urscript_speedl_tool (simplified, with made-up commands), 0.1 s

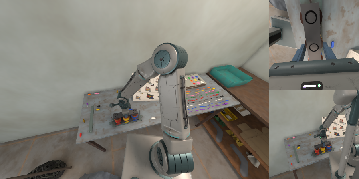R -73 680 338, 0 100 0, -23 0 97, 50. Base. Head 6 49. Camera 811, 0 75 66, 100 0 0

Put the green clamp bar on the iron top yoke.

speedl(in_tool([0.074, 0.007, -0.130, -0.01, 0.00, 0.39]), a=5)
rq_move(140)
set_base([0.000, 0.000, 0.00])
set_head([0.00, 0.00])
